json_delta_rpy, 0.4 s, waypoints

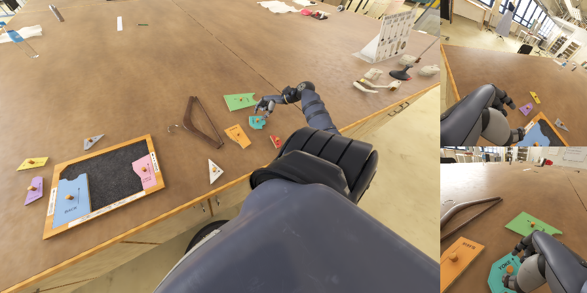R 372 -591 61, 10 49 -87, 98 -20 0, 23, tips 15 20 124, 15 74 126, 6 43 74, -10 40 67, -21 39 59. L 469 424 247, 63 -62 -47, -66 -74 11, 23, tips 15 -20 124, 15 -73 125, 6 -44 74, -10 -40 66, -22 -39 60. Base. Camera 102 -50 594, 41 -39 -82, -69 -72 0

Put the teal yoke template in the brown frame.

{"right": {"position": {"x": 0.1, "y": -0.1, "z": -11.1}, "rotation": {"roll": -0.1, "pitch": 0.0, "yaw": 0.0}, "thumb": {"thumb_x": -0.4, "thumb_y": -0.5, "thumb_z": 0.0}, "index": {"index_x": -0.2, "index_y": -0.5, "index_z": 0.0}, "middle": {"middle_x": 0.0, "middle_y": 0.1, "middle_z": -0.6}, "ring": {"ring_x": 0.0, "ring_y": -0.1, "ring_z": 0.0}, "little": {"little_x": 0.2, "little_y": 0.0, "little_z": 0.0}}, "left": {"position": {"x": 0.0, "y": 0.1, "z": 0.1}, "thumb": {"thumb_x": 0.3, "thumb_y": 0.1, "thumb_z": -0.6}, "index": {"index_x": -0.2, "index_y": -0.2, "index_z": 0.0}, "middle": {"middle_x": -0.1, "middle_y": -0.1, "middle_z": -0.5}, "ring": {"ring_x": 0.0, "ring_y": 0.0, "ring_z": 0.1}, "little": {"little_x": 0.2, "little_y": 0.0, "little_z": 0.1}}}
